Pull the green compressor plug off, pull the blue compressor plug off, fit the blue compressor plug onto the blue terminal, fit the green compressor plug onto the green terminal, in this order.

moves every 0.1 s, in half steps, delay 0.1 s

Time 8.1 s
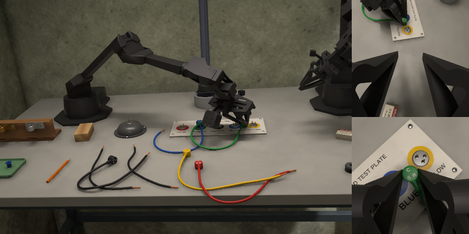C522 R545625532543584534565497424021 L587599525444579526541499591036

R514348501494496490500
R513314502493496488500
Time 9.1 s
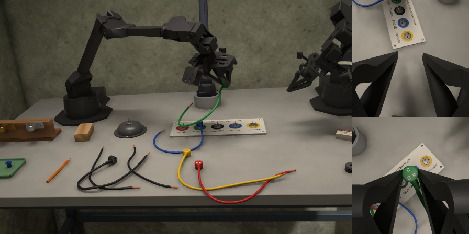C522 R529591535541584536570497428021 L576600526448580529549500587036

R363474517497500495500 L351506516487534498500
R365476516495498496500 L351508516487534498500
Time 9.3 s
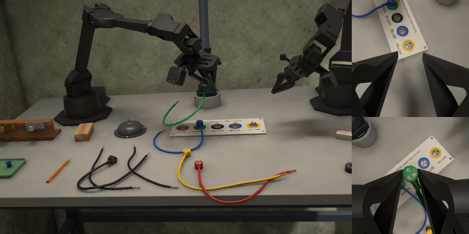C522 R518591536540584536570497429021 L565601527452582532557502582036

R365478516 L353508516487534498500
R363480517495498496500 L354508518489534497500
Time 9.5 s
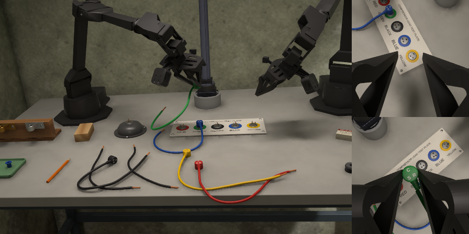C522 R507591537540584537571498429021 L554603529456583534565503576036

R363482517495498496500 L355508520489532497500
R364484519496498498500 L356512522489532497500
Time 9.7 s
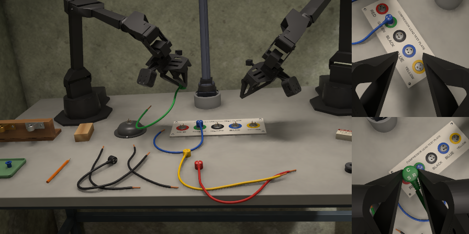C522 R496591539539585537571497430021 L543604531461585536572504569036

R367486520496498498500 L357518523490534499500
R370488518496498498500 L362524523490534499500
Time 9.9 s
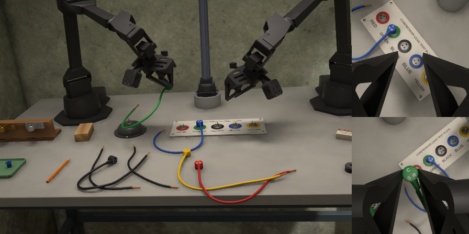C522 R485591540539585537572497431021 L532606532466586537578504563036

R387488515496498498500 L379528520490530499500
R411490512 L404528516491524501500
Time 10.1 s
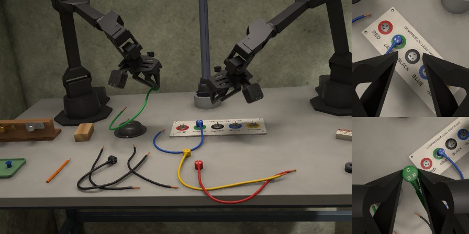C522 R475592541538585537573497431021 L522609534471588538584504555036

R445490510 L435520509494516501500
R472490508 L459510502495510503500
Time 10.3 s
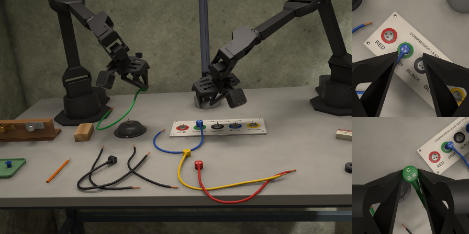C522 R467592542538585537573497432021 L514613536475589538588504548036

hold
hold
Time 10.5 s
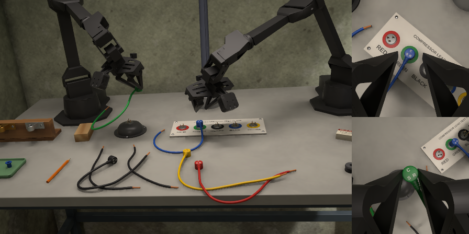C522 R464592543538585537573497431021 L511616537477589538589504545036

hold
hold
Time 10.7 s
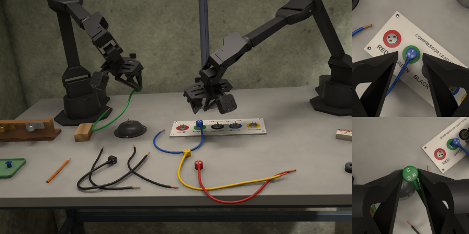C522 R463592543538585537573497432021 L510617536477590538589504545036

hold
hold
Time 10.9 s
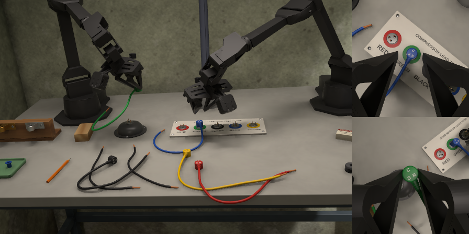C522 R463592543538585537573497432021 L510617536477590538589504545036

hold
hold
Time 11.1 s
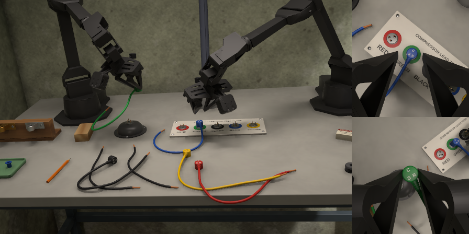C522 R463592543538585537573498432021 L510617536477590538589504545036

hold
L492500510499504503500
L495518515
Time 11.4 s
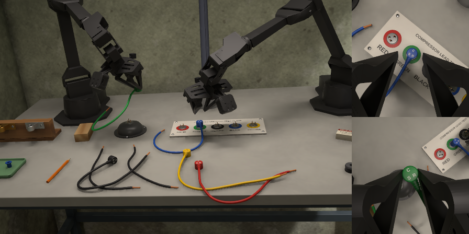C522 R463592543538585537573498432021 L510617536477590538589504545036

L495536519500506500500
L495542519500506500500
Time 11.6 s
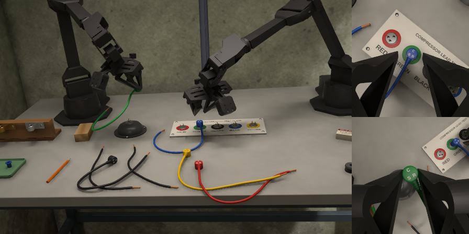C522 R463592543538585537573498432021 L510619537478590538590504544036

L493538516
L493526511
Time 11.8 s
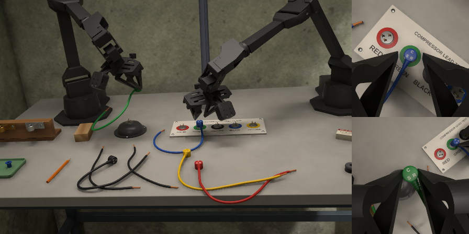C522 R463592543538585537573498432021 L510624538479590539590502543036

L492514507
L494506506
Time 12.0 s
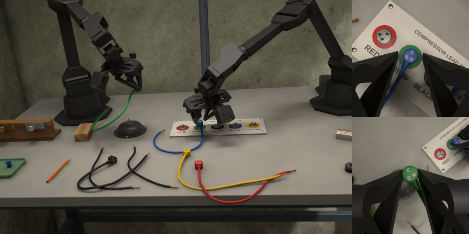C522 R463592543538585537573498432021 L510626539480590539591502542036

hold
hold
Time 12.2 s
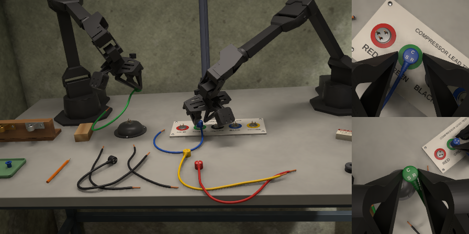C522 R463592543538585537573498432021 L510628539480590539590502542036

hold
L494490506500502504464
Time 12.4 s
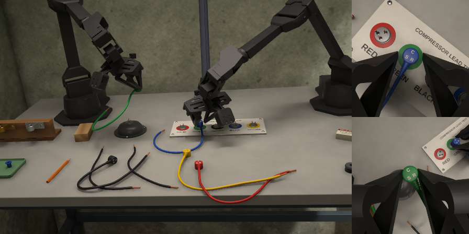C522 R463592543538585537573498432021 L510628539480590539590502543036

hold
hold
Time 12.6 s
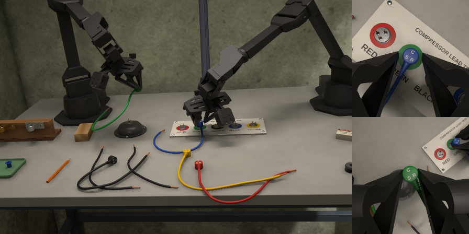C522 R463592543538585537573498432021 L510628539479590539591502542030

hold
L495488503
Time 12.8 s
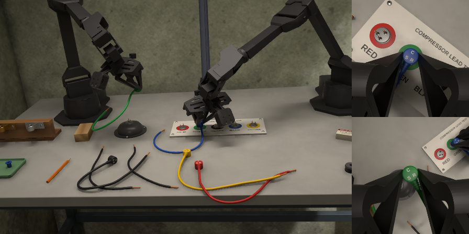C522 R463592543538585537573498432021 L510628539479590539591503542021

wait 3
L481450500497500511500
L468418498497500518500
L463402497497498523500
L463390497
L463384492499498522500
L463382490
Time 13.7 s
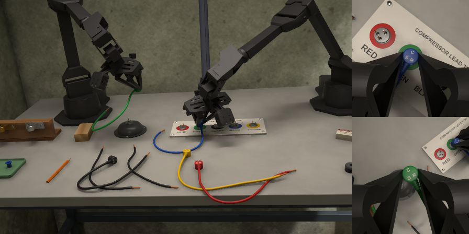C522 R463592543538585537573498432021 L510628539480590539591502542021

L464384487
hold
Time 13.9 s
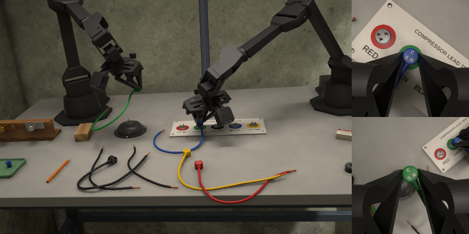C522 R463592543538585537573498432021 L510626539480590540591501542021

hold
hold
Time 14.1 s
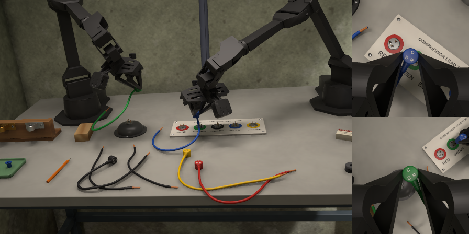C522 R463592543538585537573498432021 L507619538475589539591507542021

hold
L493436488496500509500
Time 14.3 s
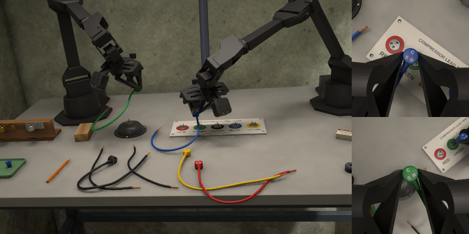C522 R463592543538585537573498432021 L507619538475588539591507542021

L506416487495506508500
L537404484495516503500
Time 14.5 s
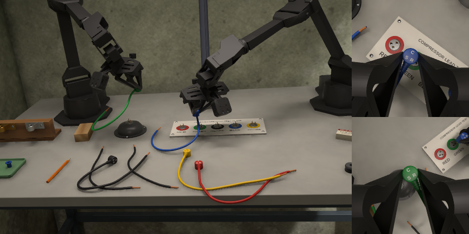C522 R463592543538585537573498432021 L507618538476589540591506541021

L571404485496526500500
L599422482496534500500
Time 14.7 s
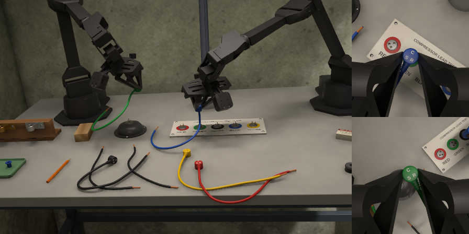C522 R463592543538585537573498432021 L510613538479589541593505537021

L620450481496536498500
L622482482496536498500
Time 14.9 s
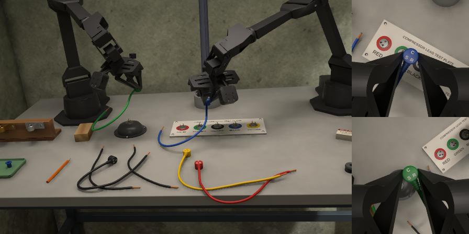C522 R463592543538585537573498432021 L519609537485589542596504527021

L614512484496534498500
L589540488498524497500
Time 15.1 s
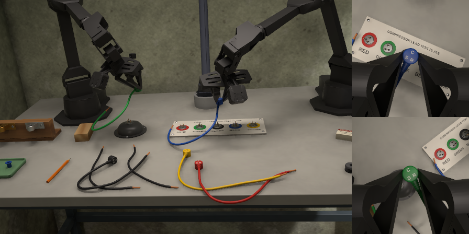C522 R463592543538585537573498432021 L529610536491590543599502517021

L558558491499514498500
L529554494
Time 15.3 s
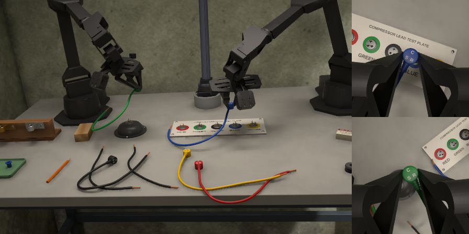C522 R463592543538585537573498432021 L536615535496590544600499510021

L511546495
L504534500501500502500
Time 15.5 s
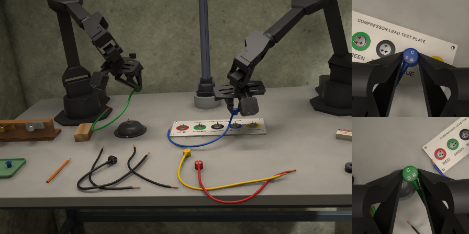C522 R463592543538585537573498432021 L538619535497590544600500508021

L500520500
L500508500
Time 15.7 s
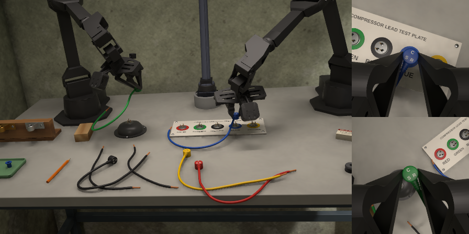C522 R463592543538585537573498432021 L539623535497590544600499508021

hold
hold
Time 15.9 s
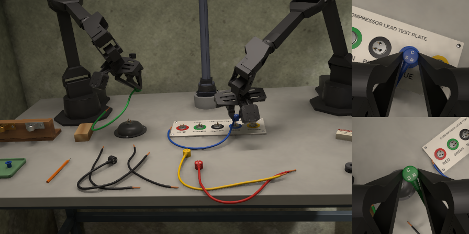C522 R463592543538585537573498432021 L539624535497590544600499508021

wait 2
L489492497500500504500
L484492496500500507500
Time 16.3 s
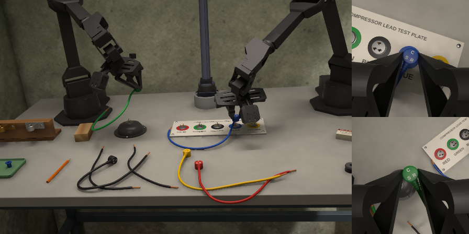C522 R463592543538585537573498432021 L539624535497590544600499508021

L486496499500500504500
L491498501
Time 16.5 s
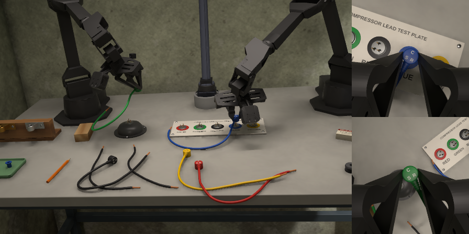C522 R463592543538585537573498432021 L539624535497590545600499508021

L494500501499502503500
L496502500
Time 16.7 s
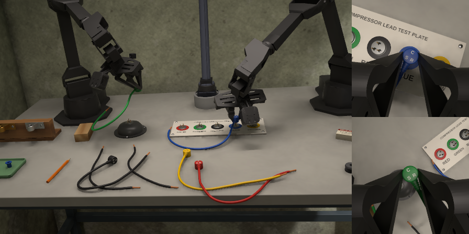C522 R463592543538585537573498432021 L539625535497589545600499509021

L497502502501502502500
hold
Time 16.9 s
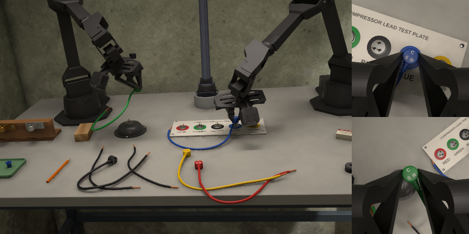C522 R463592543538585537573498432021 L538625535497589545600499508021

hold
hold
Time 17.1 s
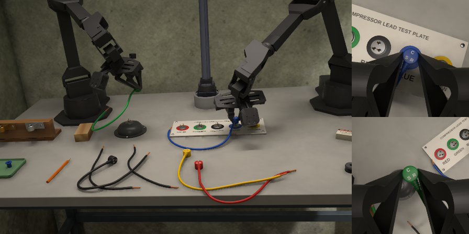C522 R463592543538585537573498432021 L538626535497589545600499508021

L504512502499504498500
L507524503499504494500
L503524501494504487500
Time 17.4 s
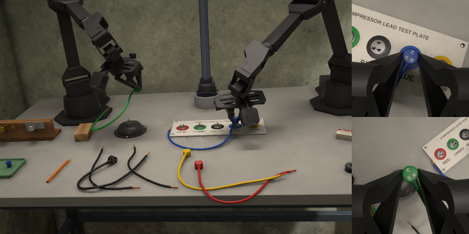C522 R463592543538585537573498432021 L539626535497589545600499508021

L499518498491502482500
L499516498491502482500
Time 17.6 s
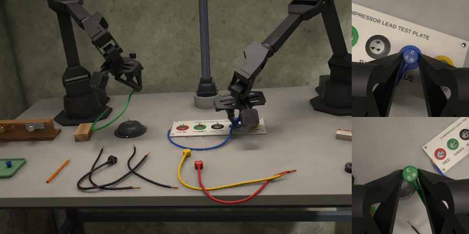C522 R463592543538585537573498432021 L539626535498589545600498508021

L499516498494502490500
L506514499499502505500
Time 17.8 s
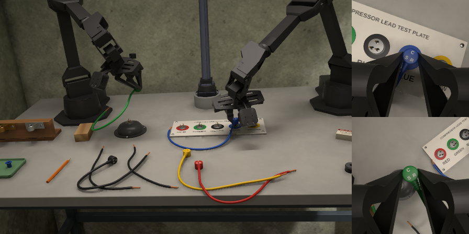C522 R463592543538585537573498432021 L538626535502590543599493508021

L511512498502504520500
L512510500505504523500
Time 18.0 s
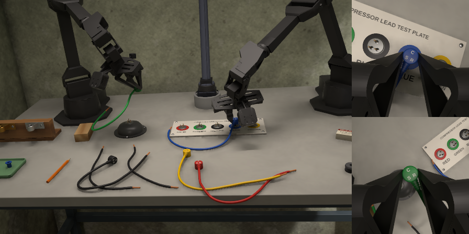C522 R463592543538585537573498432021 L538626535503590543599493508021

L511512498504502519500
L508516498499500498500
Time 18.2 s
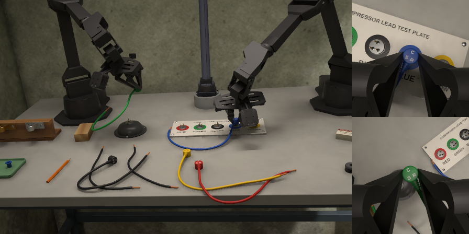C522 R463592543538585537573498432021 L539627535496589545600501507021

L505522497493500481500
L502524496491500473500
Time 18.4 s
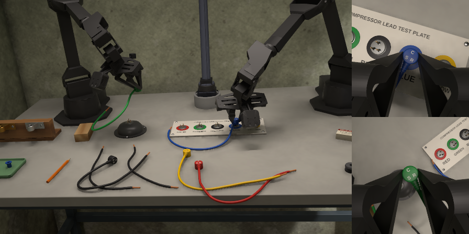C522 R463592543538585537573498432021 L539627535493589546600504507021

L502522496490502476500
L508520498496504493500
